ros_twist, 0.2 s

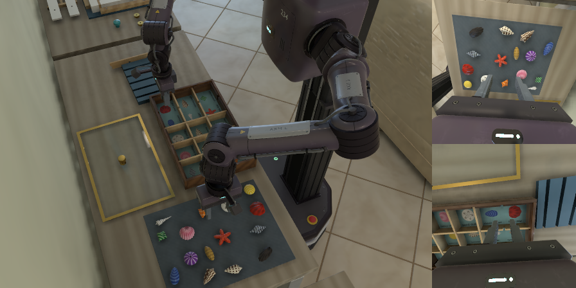R 457 -163 98, 0 1 -100, 1 -100 -1, 26. L 463 360 164, 0 0 -100, 100 0 0, 50. Base. Camera 687 898 1198, -23 -57 -79, -93 37 0

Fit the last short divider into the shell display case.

right_twist: {linear: {x: 0.072, y: -0.270, z: -0.002}, angular: {x: 0.00, y: 0.00, z: 0.00}}
right_gripper: {position: 0.026}
left_twist: {linear: {x: 0.000, y: -0.002, z: 0.000}, angular: {x: 0.00, y: 0.00, z: 0.00}}
left_gripper: {position: 0.050}
cmd_vel: {linear: {x: 0.000, y: 0.000}, angular: {z: 0.00}}
